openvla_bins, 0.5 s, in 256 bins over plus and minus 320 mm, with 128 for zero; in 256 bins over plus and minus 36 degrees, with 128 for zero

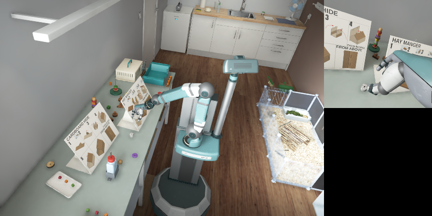R -192 71 1702, -33 88 35, -69 -48 54, 30, tips 15 16 124, 15 78 125, 6 44 74. Base. Camera 2074, 8 -80 -60

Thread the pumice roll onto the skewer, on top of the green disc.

127 137 134 128 128 128 80 128 128 128 128 128 128 128 128 128 128 128 128
